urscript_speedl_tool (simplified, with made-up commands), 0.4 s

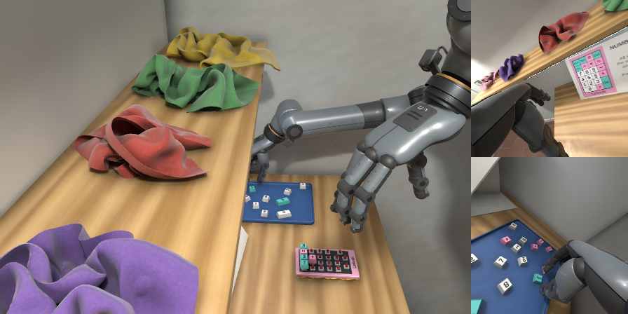R 32 670 1137, 0 100 0, -99 0 10, 10, tips 16 28 124, 25 64 125, 6 44 75, -13 40 67. L 181 322 482, 0 100 0, 95 0 32, 96, tips 17 13 122, 29 -106 123, 6 -107 125, -18 -107 121. Camera 715, -1 47 88, 100 3 0

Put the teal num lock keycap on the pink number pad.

right: speedl(in_tool([0.011, 0.011, 0.053, 0.00, 0.00, 0.00]), a=5)
right: rq_move(228)
right: set_thumb([0.000, 0.000, 0.000])
right: set_index([0.000, 0.000, 0.000])
right: set_middle([0.000, 0.000, 0.000])
right: set_ring([0.000, 0.000, 0.000])
left: speedl(in_tool([0.000, 0.000, 0.000, 0.00, 0.00, 0.00]), a=5)
left: rq_move(0)
left: set_thumb([0.000, 0.000, 0.000])
left: set_index([0.000, 0.000, 0.000])
left: set_middle([0.000, 0.000, 0.000])
left: set_ring([0.000, 0.000, 0.000])
